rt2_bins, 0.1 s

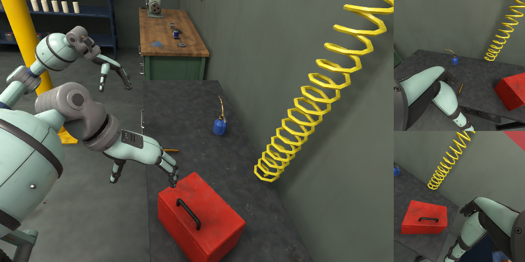R 546 -69 1402, 0 0 -100, 100 0 0, 96, tips 15 -12 123, 21 106 124, 4 106 125, -13 107 122. L 448 473 1297, 10 -53 -84, -86 -48 20, 96, tips 15 12 123, 21 -106 124, 4 -106 125, -13 -107 122. Camera 554 -398 1808, 21 74 -64, 98 -19 10

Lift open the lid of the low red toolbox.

0 128 128 128 128 128 128 0 128 128 128 128 128 128 128 128 128 128 128 128 134 125 126 122 124 127 0 128 128 128 128 128 128 128 128 128 128 128 128
